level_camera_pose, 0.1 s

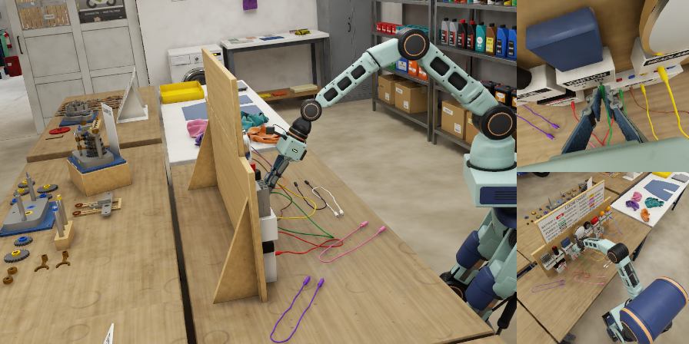R -33 646 1606, -56 82 -11, -20 0 98, 10. Base. Camera 855, -3 34 94, 100 10 0
R492661652444582489480500598010 B500500500

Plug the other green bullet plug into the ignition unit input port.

R489661651444582489480500598000
